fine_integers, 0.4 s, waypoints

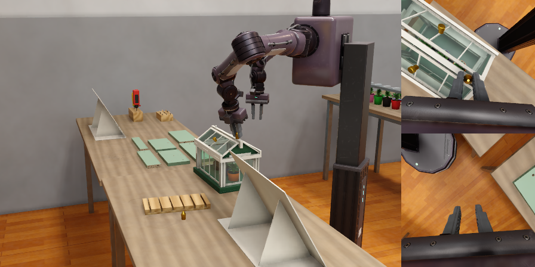R 415 -199 212, 0 0 -100, 97 24 0, 26. L 306 237 238, -4 -37 -93, -99 12 0, 16. Base. Camera -529 1904 732, 50 -83 -26, -86 -52 -1
41539,-19918,21200,19351,24736,-47,2604,30635,23739,23828,18823,-21177,3626,1562,0,0,0

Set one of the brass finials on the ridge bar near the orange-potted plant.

41542,-19950,21192,19320,24731,-39,2604,30649,23713,23766,18774,-21141,3705,3162,34,102,3
